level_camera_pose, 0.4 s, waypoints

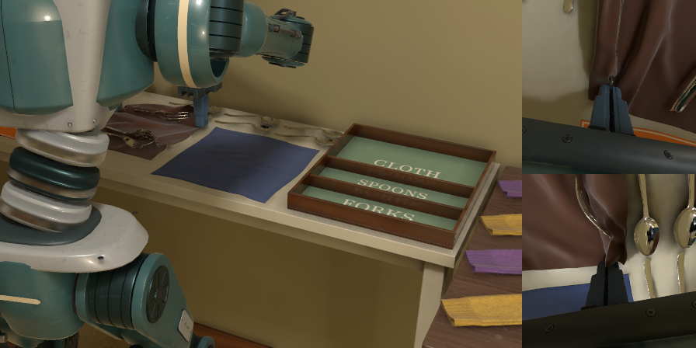R -122 696 1576, 1 100 0, 43 0 90, 2. L -324 698 1663, 0 100 -1, -43 -1 -90, 3. Base. Camera 719, 0 46 89, 100 -1 0
R470674644501600500543500590002 L419675666500600499457499410003 B500500500

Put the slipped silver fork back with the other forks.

R470674644501600499543500590005 L406670670500600499457499410003
